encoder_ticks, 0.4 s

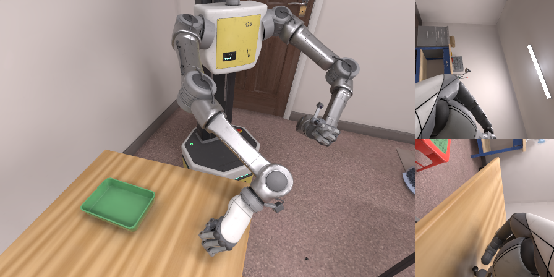R joints 73 32 -93 44 48 -92 64, 771 -439 718, -47 -54 -70, 73 -68 3, 1, tips 18 38 122, 19 63 123, 6 47 80, -11 43 71. L joints 59 34 -82 77 -90 -56 -85, 681 -42 904, 9 -78 62, -99 -12 0, 0, tips 17 -39 134, 18 -61 135, 7 -49 68, -11 -47 60. Torso joints 544. Camera 1016 -536 1273, -70 30 -64, 40 92 -1
2879,2416,988,2554,2588,1000,2776,1,18,38,122,19,63,123,6,47,80,-11,43,71,2721,2440,1110,2928,1024,1413,1076,0,17,-39,134,18,-61,135,7,-49,68,-11,-47,60,544

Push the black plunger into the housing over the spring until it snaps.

2870,2407,984,2541,2581,1005,2785,1,18,38,122,19,64,123,6,47,80,-11,43,71,2721,2440,1110,2927,1024,1413,1077,0,14,-74,117,24,-27,116,7,-49,68,-11,-46,60,544
